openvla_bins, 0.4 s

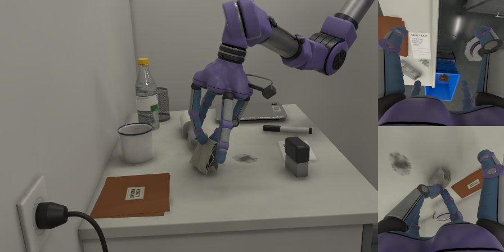R 44 26 946, -25 93 26, -95 -19 -23, 0, tips 0 -9 180, 115 0 177, 0 11 180, -116 0 177. L 554 51 443, 6 95 32, -77 -16 62, 195, tips 0 110 179, 110 0 179, 0 -110 179, -110 0 179. Camera 408, -6 -95 -32

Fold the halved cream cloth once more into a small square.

157 133 135 124 123 145 0 128 128 128 128 128 128 128 128 128 128 128 128 128 128 128 128 128 128 255 128 128 128 128 128 128 128 128 128 128 128 128
